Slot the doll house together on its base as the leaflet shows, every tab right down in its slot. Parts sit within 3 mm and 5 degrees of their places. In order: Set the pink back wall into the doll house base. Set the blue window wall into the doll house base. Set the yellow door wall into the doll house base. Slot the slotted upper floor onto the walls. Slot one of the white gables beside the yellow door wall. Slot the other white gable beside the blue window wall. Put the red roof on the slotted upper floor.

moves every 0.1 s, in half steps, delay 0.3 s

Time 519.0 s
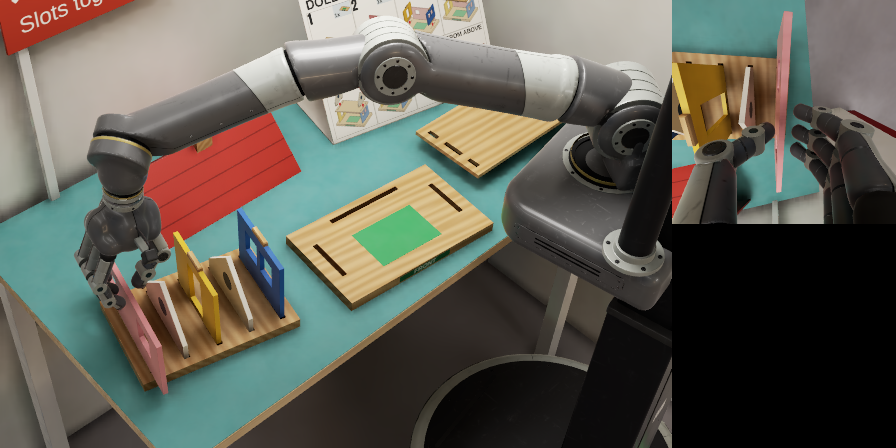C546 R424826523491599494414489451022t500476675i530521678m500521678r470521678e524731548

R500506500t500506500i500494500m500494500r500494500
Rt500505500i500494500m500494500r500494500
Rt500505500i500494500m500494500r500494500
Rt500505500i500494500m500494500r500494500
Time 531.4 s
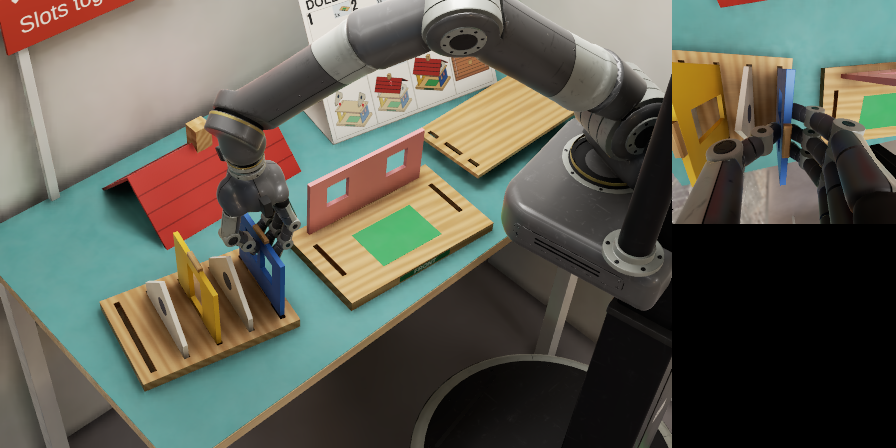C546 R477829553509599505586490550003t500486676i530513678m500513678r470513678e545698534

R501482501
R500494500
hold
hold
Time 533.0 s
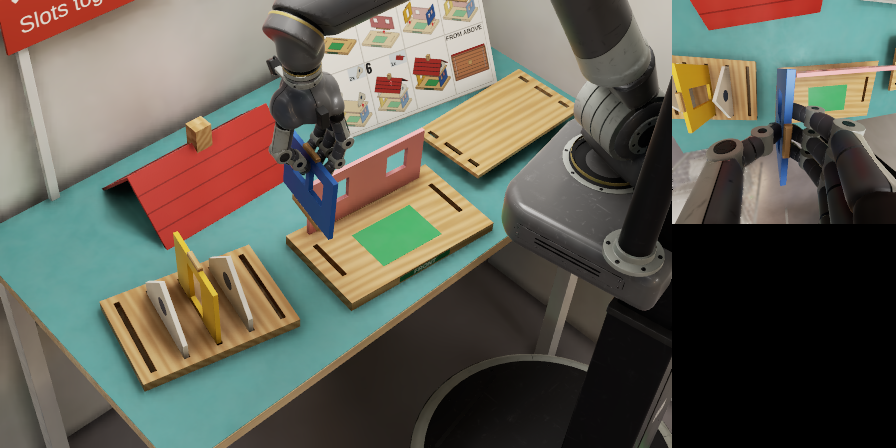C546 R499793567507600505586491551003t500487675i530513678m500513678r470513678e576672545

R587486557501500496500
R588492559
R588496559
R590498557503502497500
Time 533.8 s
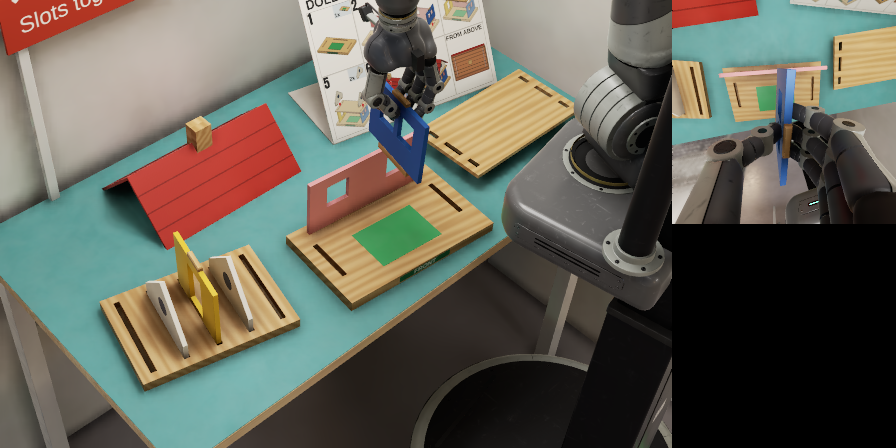C546 R537786592509599506586489550003t500487675i530513678m500513678r470513678e608662562

R577526553501496496500e531502514
R565538545501494496500
R546554534501492499500
R524566521501490499500
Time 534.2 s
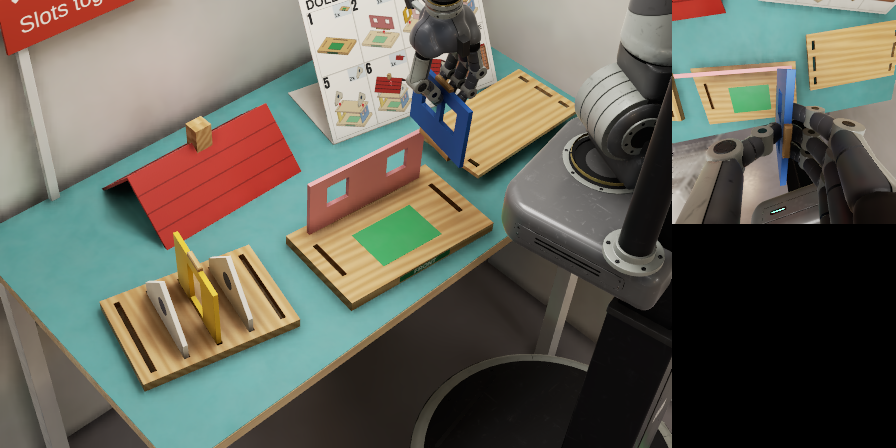C546 R555788605510599506585488551003t500487675i530513678m500513678r470513678e622663568

R506574508501490499500
R494578503503492500500
R489582500503492500500e373520484
R486584497501494501500
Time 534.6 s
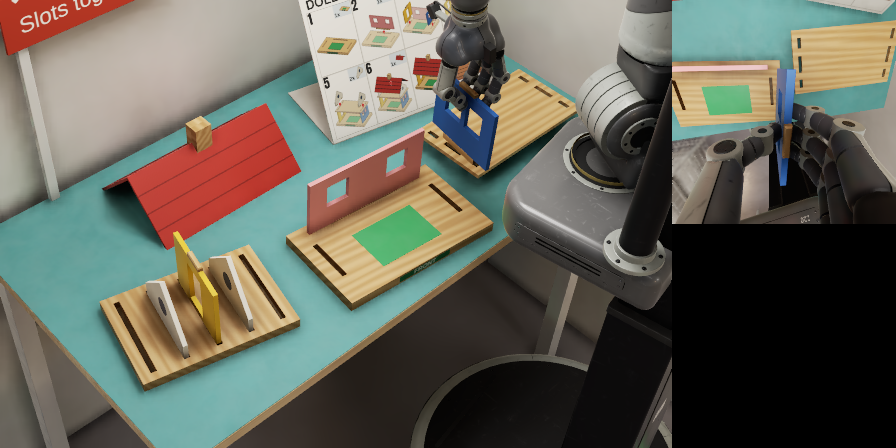C546 R566799613511599506582488556003t500487675i530513678m500513678r470513678e616662567

R487572496501496501500
R491548497
R497526497
R500514500
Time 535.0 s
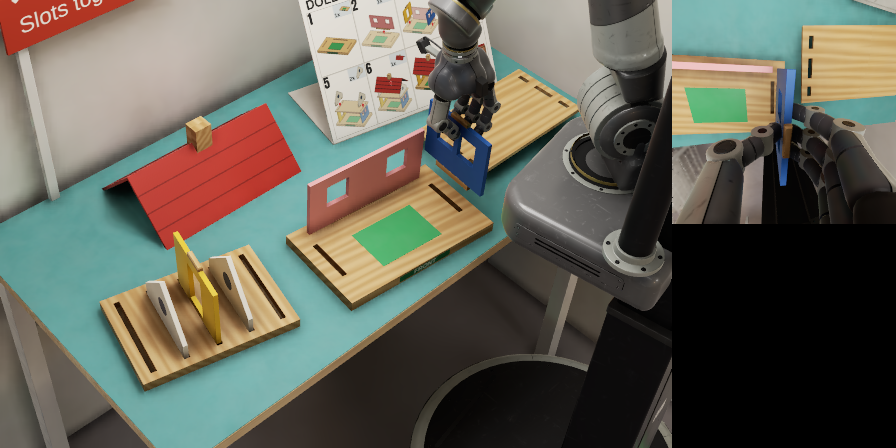C546 R564817613511599508579486560003t500487675i530513678m500513678r470513678e588666563

R499508501499500501500
hold
hold
hold
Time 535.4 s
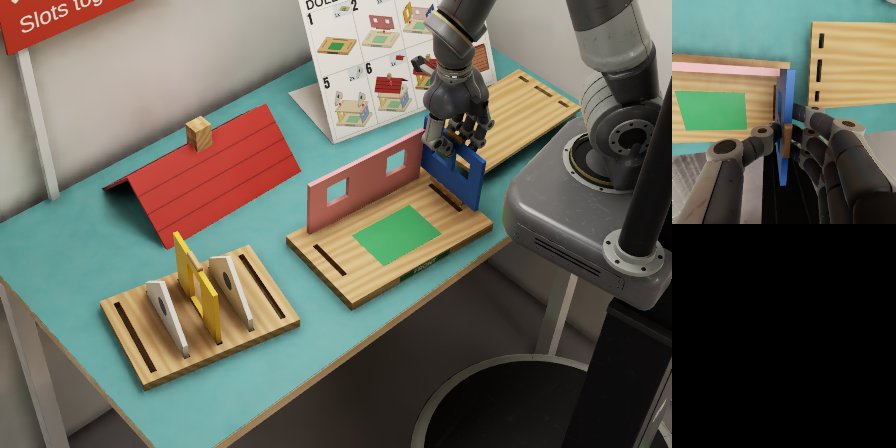C546 R563825612511599509578486561003t500487675i530513678m500513678r470513678e579670565

R500502497
R497506494
R497508497
R499508499
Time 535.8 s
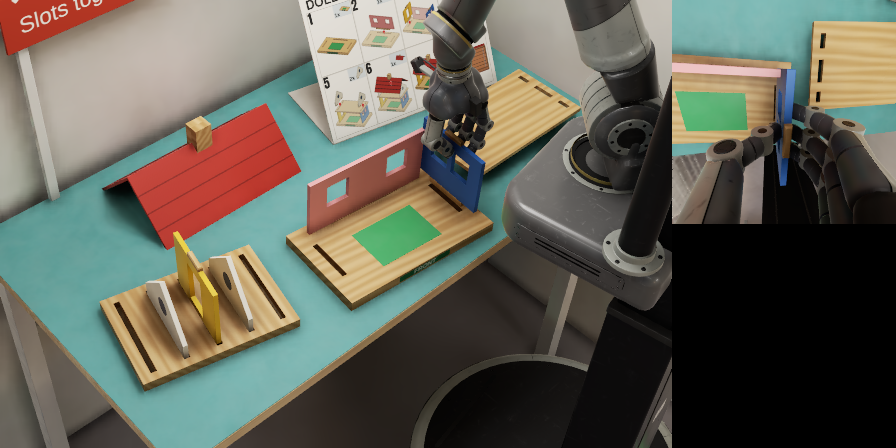C546 R562825612511599508578487561003t500487675i530513678m500513678r470513678e578670565

R500510500
R500510500
R500512500
R500514500
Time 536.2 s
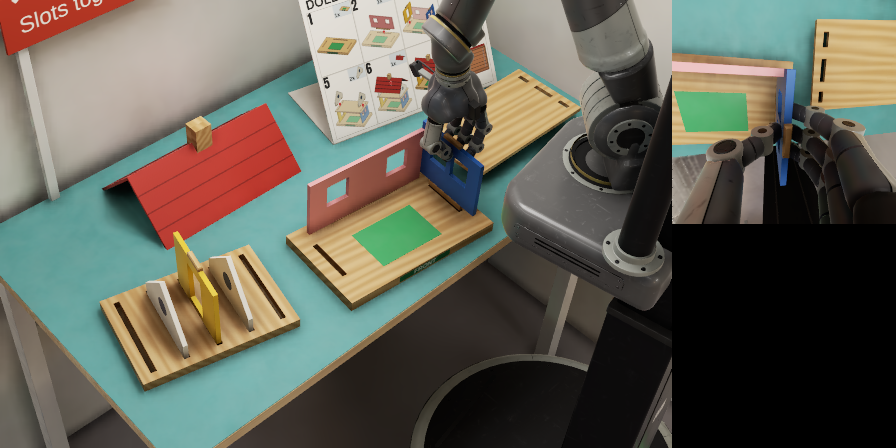C546 R562827612511599508578487561003t500487675i530513678m500513678r470513678e576671566

R500514500
R499510499
R500504500
hold
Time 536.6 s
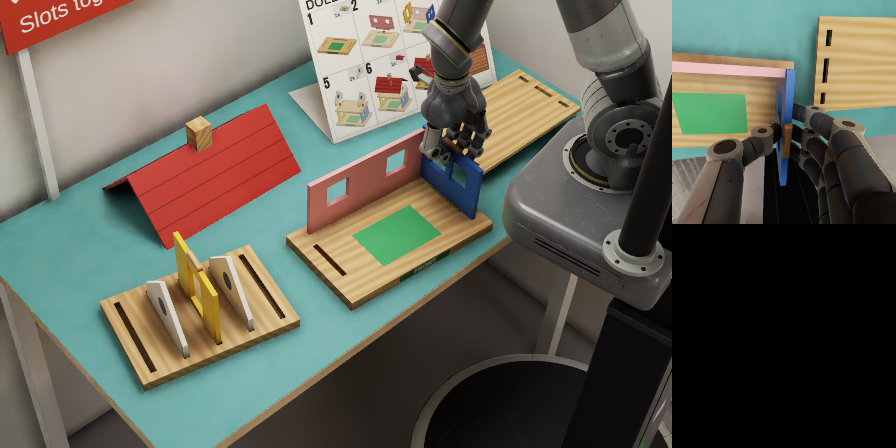C546 R562830612511599508578486561003t500487675i530513678m500513678r470513678e573672567

hold
Rt500513494i500493497m500493497r500493497
R500502500t500499500i500499500m500499500r500499500
Rt500498500i500501500m500501500r500501500
Rt500497500i500503500m500503500r500503500
Rt500497500i500504500m500504500r500504500
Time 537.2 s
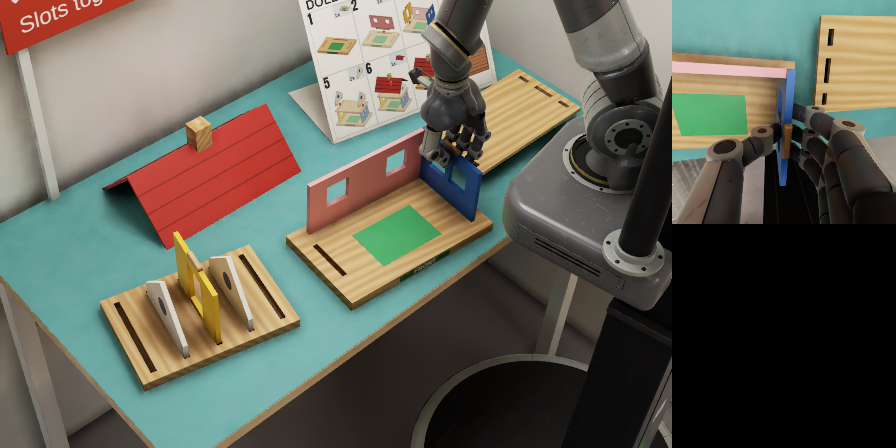C546 R562831611511599508578487561004t500486675i530513678m500513678r470513678e573673568

hold
R501494501t500496500i500503500m500503500r500503500
R501474501t500494500i500504500m500505500r500505500
R501454499i500504500m500504500
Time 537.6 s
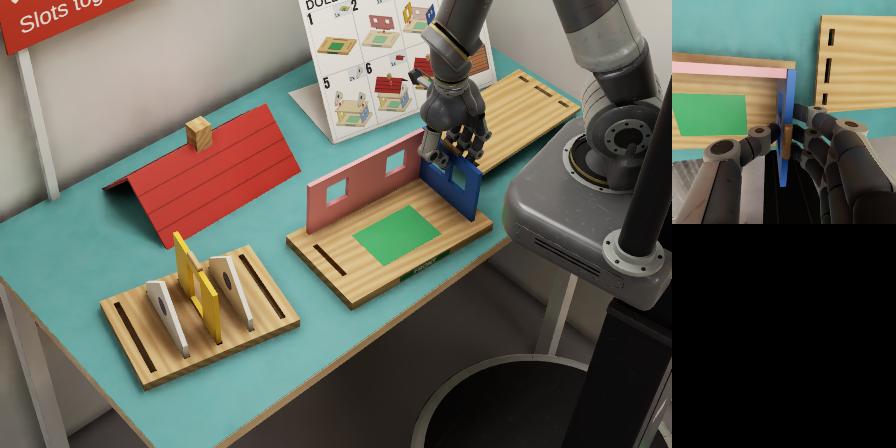C546 R562831611511599508578487561010t500483676i530516678m500516678r470516678e572673568

R499442496
R493440496
R476454487501502499500
R459470473
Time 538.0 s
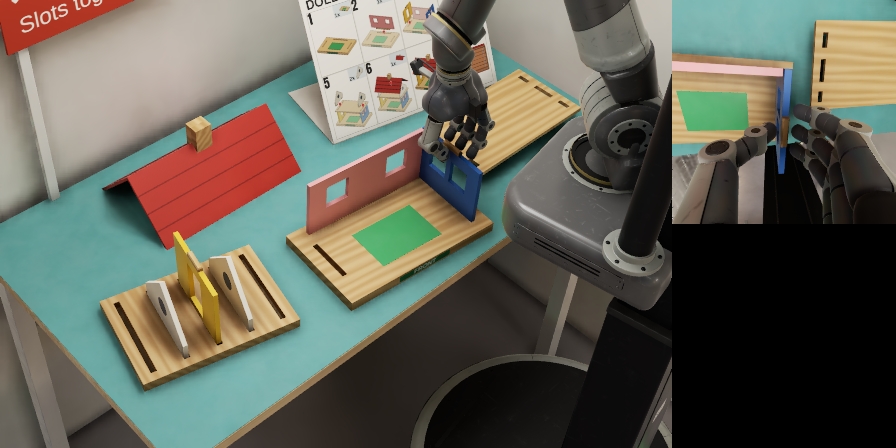C546 R562824611510599508578487561020t500478676i530521678m500521678r470521678e578670565

R437482458499502499500
R420490450499502499500
R415494444500504500500
R412496441499504501500
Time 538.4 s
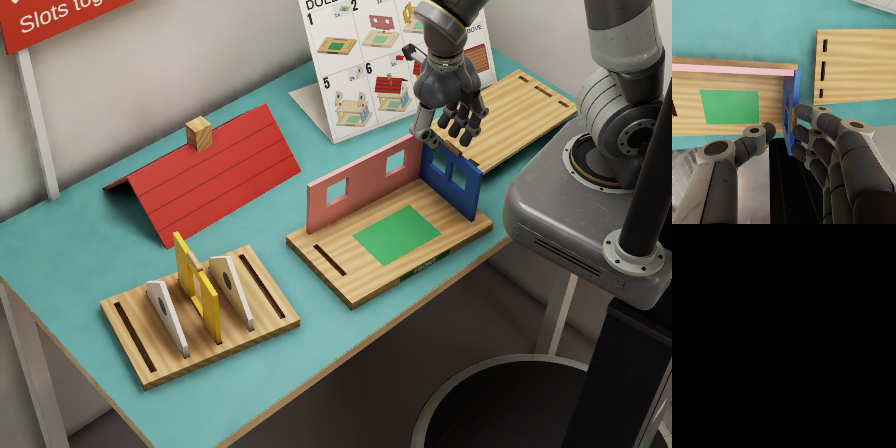C546 R555815607510599509579487560021t500477676i530522678m500521678r470522678e588666560

R413494443
R413494445499502501500
R413494445499504501500
R415494444
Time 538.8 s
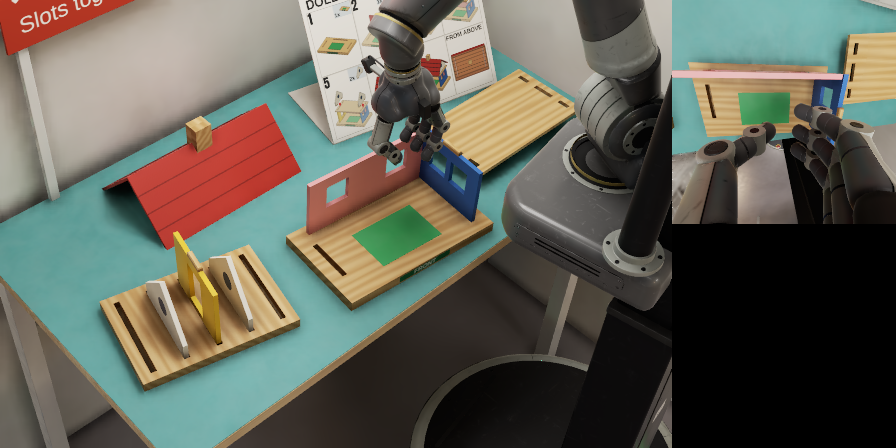C546 R537814594511599508580486558021t500477676i530522678m500521678r470521678e582668554

R413494443497502503500
R415496444497504503500
R413496445
R412498444500502503500
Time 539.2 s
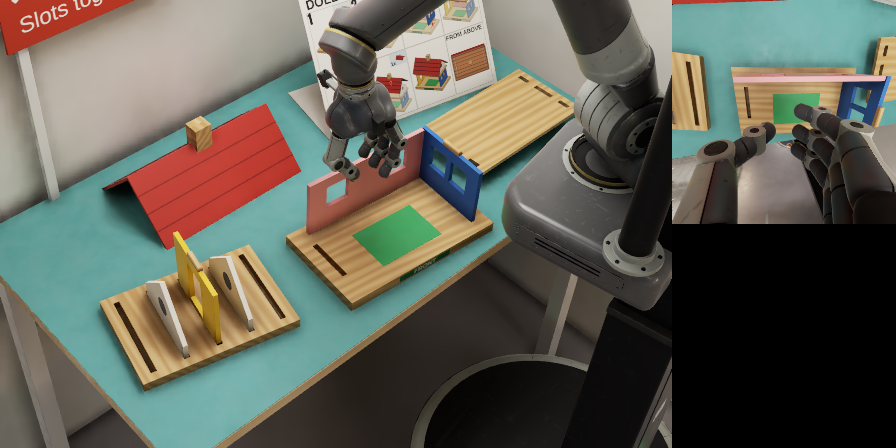C546 R518812582511599508582487556021t500477676i530522678m500521678r470521678e574673547

R413498443500504503500
R415498444
R413498445497502503500
R413500445497504503500
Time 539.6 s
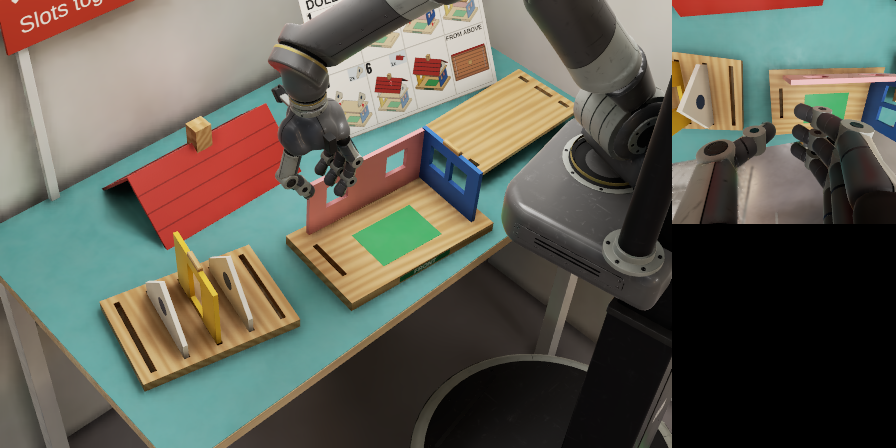C546 R499811569510599507583488554021t500477676i530522678m500521678r470521678e565679540

R413500445
R415500444499502501500
R413502445
R415504447500502503500
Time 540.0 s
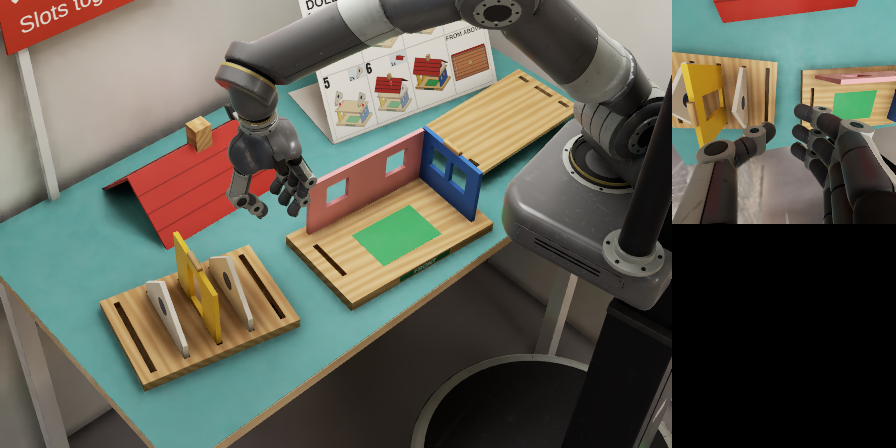C546 R480811556510599506585489552021t500477676i530522678m500521678r470521678e555688535

R419512451500504503500
R429522458
R447530474
R467532488
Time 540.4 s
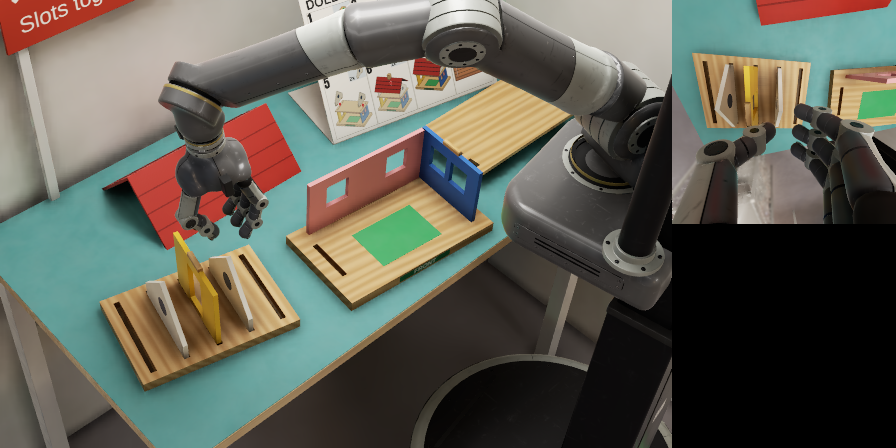C546 R461812544510599506585489551021t500477676i530522678m500521678r470521678e545700530

R486520497
hold
hold
hold
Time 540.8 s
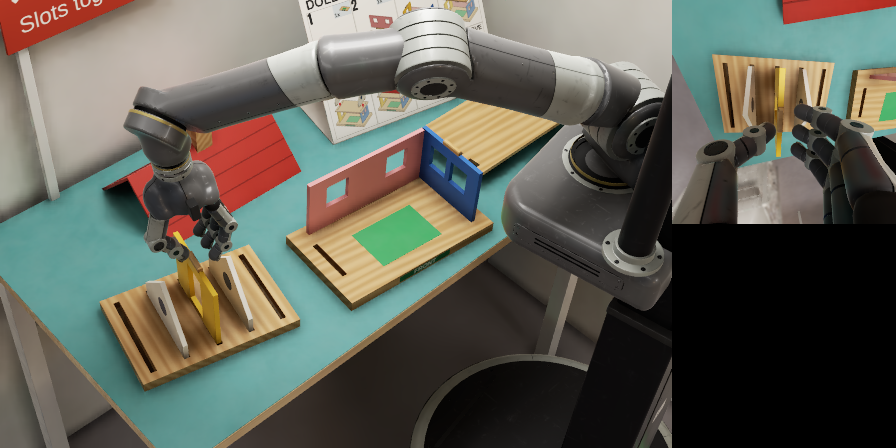C546 R451818538510599506586488550022t500477676i530522678m500521678r470521678e536713529

R501520501
R501542501
R501550501
R499546501499500501500t500504500i500495500m500495500r500496500
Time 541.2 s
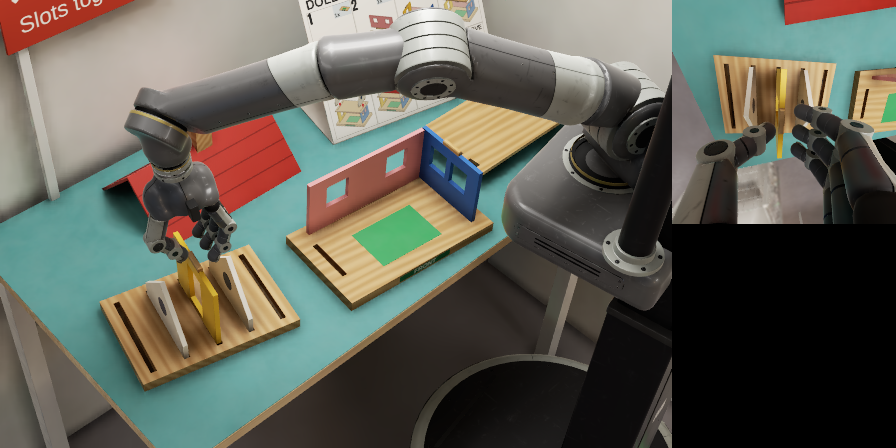C546 R451818538509599505586490550022t500477676i530522678m500521678r470521678e536713529

R501536501t500505500r500495500
R501524501i500494500m500495500r500495500
R500512500t500505500i500494500m500494500r500495500
Rt500505500i500494500m500495500r500495500
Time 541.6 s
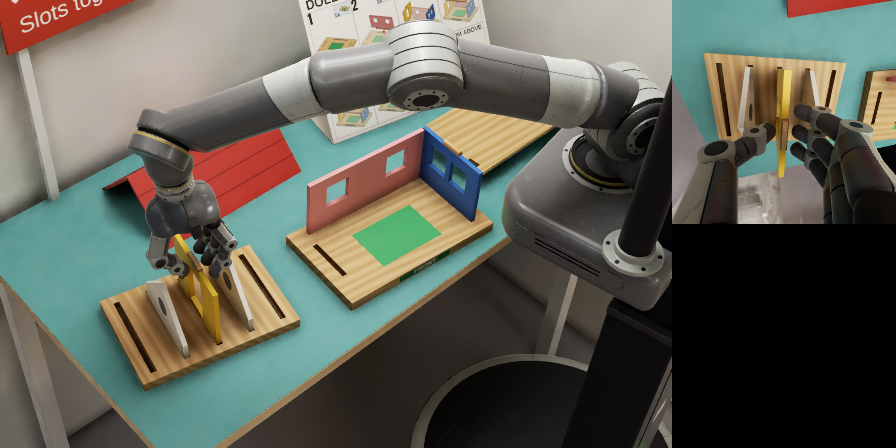C546 R451829538509599505586490550019t500478676i530520678m500520678r470520678e534718529

Rt500505500i500494500m500494500r500495500
Rt500502500i500494500m500494500r500495500
Rt500499500i500499500m500499500r500495500
R500498500t500506497i500496498m500497498r500497498
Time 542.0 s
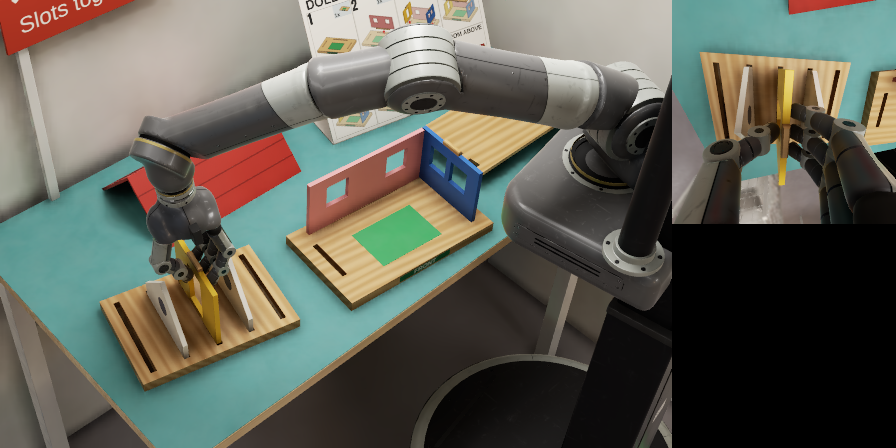C546 R451831538509600505586490550007t500483676i530513679m500514678r470514678e533719529

R501490501t500517493i500492496m500493496r500494497
R501480501t500526487i500487494m500488494r500490495
R500470500t500527486i500486493m500487494r500488494
R500464500t500526487i500486494r500487494
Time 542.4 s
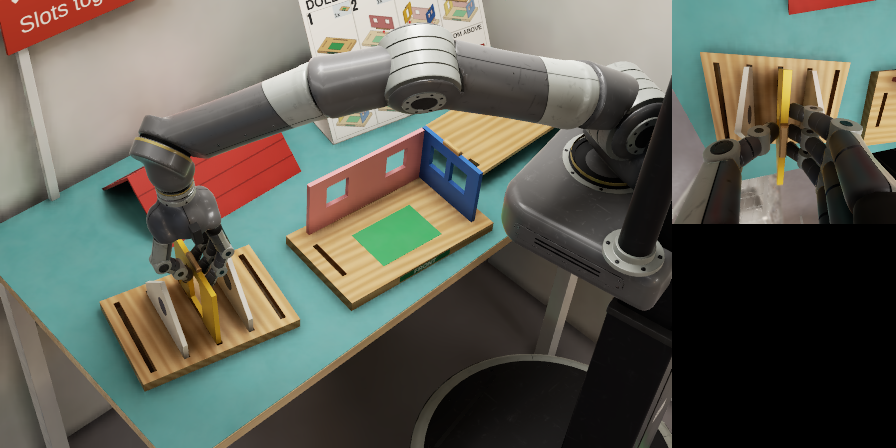C546 R451831538509600505586490550006t500483676i530511679m500511678r470511678e533719529

R500462500
R500468500
R500482500
R500494500
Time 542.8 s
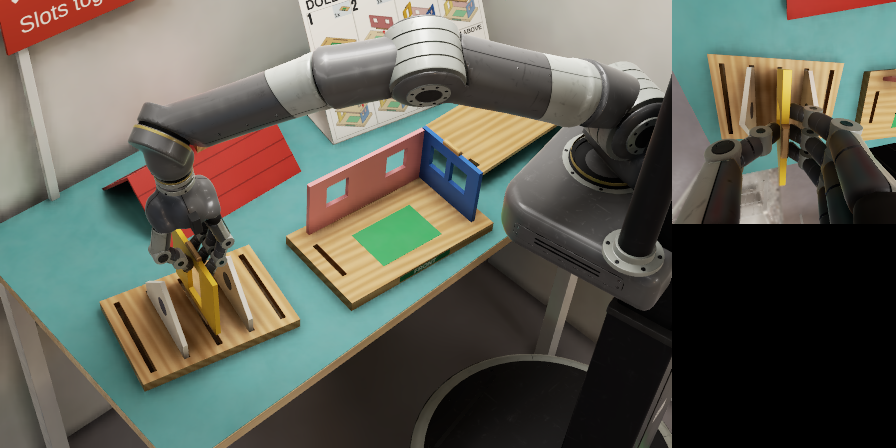C546 R451824538508600505586490550003t500485675i530511678m500511678r470512678e535716529

hold
hold
R499476516
R496450530
R495426545
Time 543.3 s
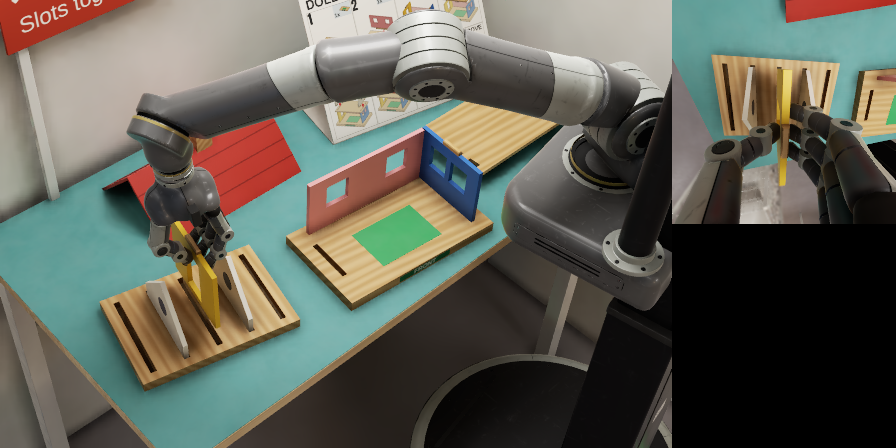C546 R451821538509600505586490550003t500485675i530511678m500511678r470512678e536714529

R496414552
R502410552
R512418551500498500500
R529440539
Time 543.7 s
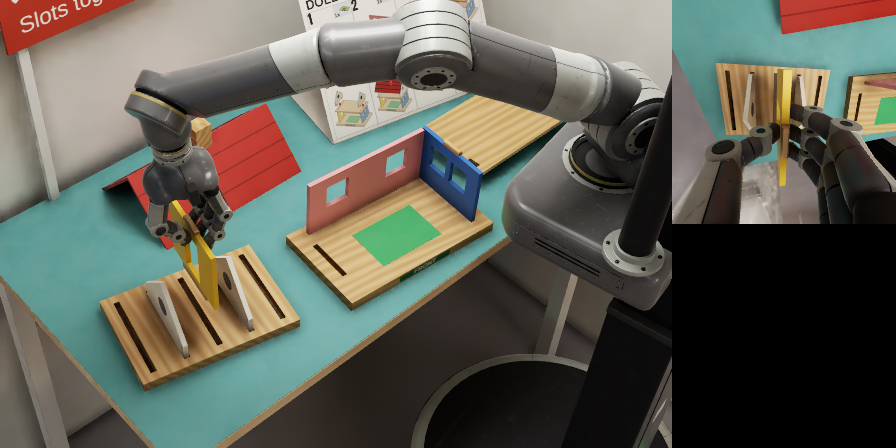C546 R450812544508600505586490550003t500485675i530511678m500511678r470512678e537710532

R547464529501496499500
R571490522501494499500
R589510521500494500500
R596528522500494500500
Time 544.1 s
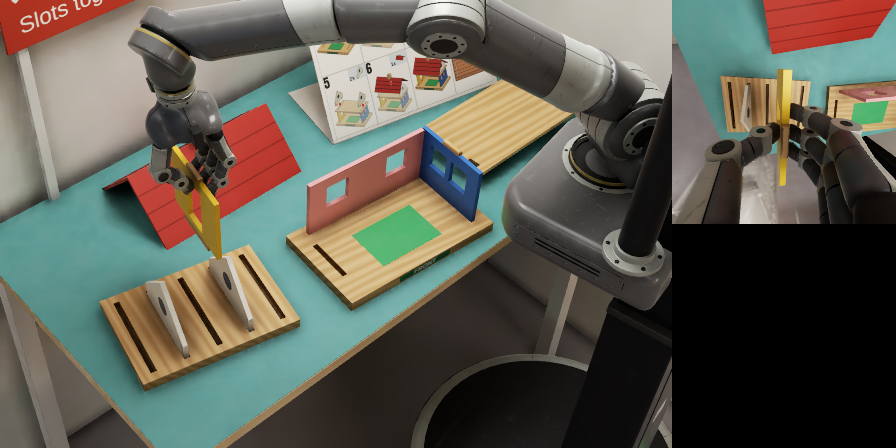C546 R452795555508600505586491551003t500485675i530511678m500511678r470512678e542701538

R596542522501494499500
R594552522500494497500
R594554522500494497500
R592554523501496499500
